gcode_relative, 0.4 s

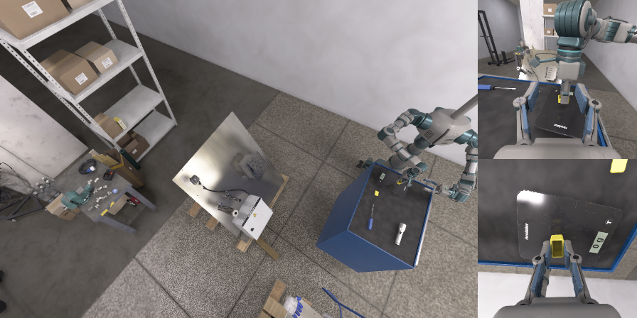R 519 -88 289, 0 0 -100, 13 -99 0, 21. L 532 26 393, 14 -99 0, -99 -14 1, 65. Base. Camera 1740 -709 1854, -39 -30 -87, -56 83 -4

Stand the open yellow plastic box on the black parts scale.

T1 G91 G1 X-1.1 Y-1.8 Z-30.8 A-0.5 B0.0 C0.0 S13.3
